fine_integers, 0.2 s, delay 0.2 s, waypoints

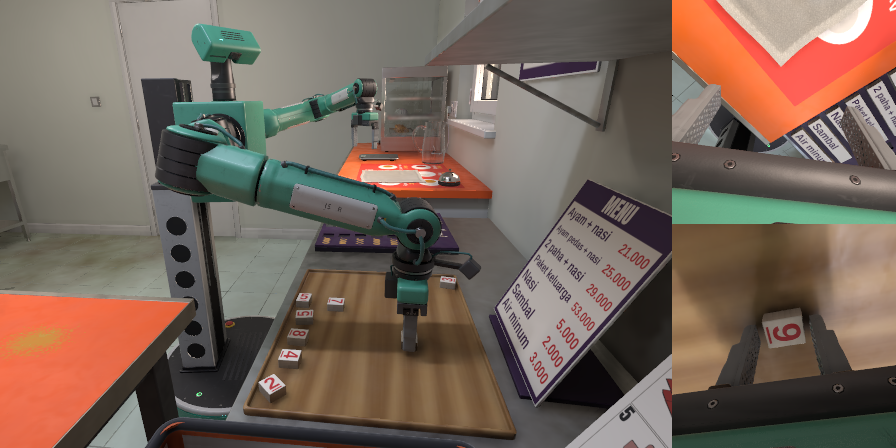R 512 -686 27, 0 0 -100, -20 -98 0, 46. L 520 240 254, 0 0 -100, 56 -83 0, 110. Base. Camera 376 -1247 424, 2 95 -32, 100 -2 -2
51225,-68573,2694,-31255,3111,57,4587,52020,24025,25445,30011,9190,-89,11000,0,0,0

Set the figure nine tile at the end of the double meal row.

51232,-68575,2709,-31224,3063,34,0,52028,24010,25447,30005,9189,-94,11000,4,19,-3
